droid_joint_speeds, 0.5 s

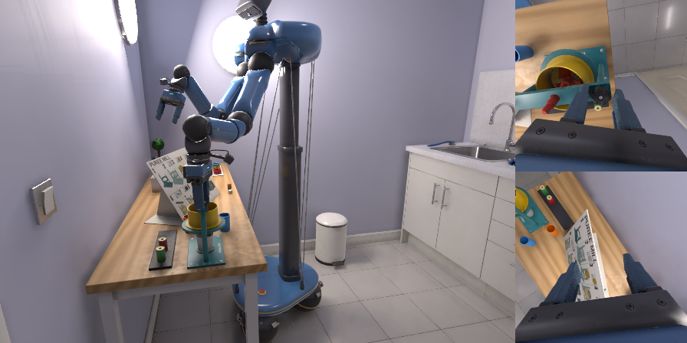R joints -45 41 99 0 -111 158, 509 214 422, 35 34 -87, 89 -43 18, 70. L joints 60 45 56 0 -100 -80, 377 738 209, 0 0 -100, 33 94 0, 39. Torso joints 829. Base. Camera 368 1617 526, -18 -95 -25, -98 19 -2

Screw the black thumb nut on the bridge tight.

[0.00, 0.00, 0.00, 0.00, 0.00, 0.00, 0.25, 0.00, -0.01, 0.02, 0.00, 0.00, 2.03, 0.58, 0.000, 0.000, 0.000, 0.000]
